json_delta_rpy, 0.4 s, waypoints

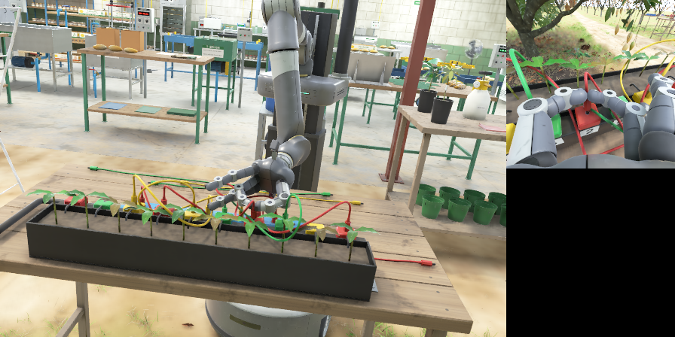R 778 181 140, 96 0 -28, 0 -100 0, 0, tips 0 -18 158, 30 105 171, 0 4 161, -30 105 171. Base. Camera 1640 534 572, -87 -36 -34, -41 91 9

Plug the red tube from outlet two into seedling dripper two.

{"arm": {"position": {"x": -7.3, "y": -1.7, "z": -6.6}, "rotation": {"roll": -0.1, "pitch": 0.0, "yaw": -0.1}, "thumb": {"thumb_x": 0.0, "thumb_y": 3.5, "thumb_z": -1.8}, "index": {"index_x": 0.0, "index_y": 3.5, "index_z": -2.0}, "middle": {"middle_x": 0.0, "middle_y": -6.0, "middle_z": -3.3}, "ring": {"ring_x": 0.0, "ring_y": 2.7, "ring_z": -1.6}}}
